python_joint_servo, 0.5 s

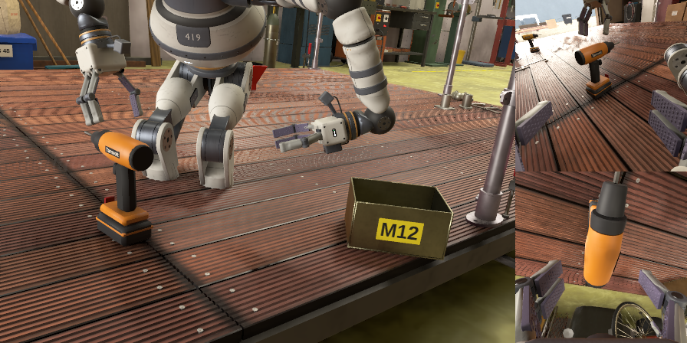R joints 146 29 53 113 85 37 19, 456 -44 263, 15 35 -93, -90 43 1, 100. L joints 130 30 -26 90 76 -98 -14, 359 281 223, 25 -92 -30, -97 -22 -13, 120. Torso joints 161. Camera 1411 398 502, -94 -14 -31, -17 98 9
right.servo_j([2.555, 0.515, 0.928, 1.980, 1.488, 0.643, 0.336])
right.gripper.move(0.100)
left.servo_j([2.276, 0.522, -0.458, 1.570, 1.318, -1.706, -0.239])
left.gripper.move(0.120)
torso.move(0.161)

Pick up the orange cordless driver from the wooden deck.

right.servo_j([2.524, 0.537, 0.923, 1.995, 1.405, 0.610, 0.544])
left.servo_j([2.178, 0.630, -0.321, 1.481, 1.240, -1.719, -0.119])
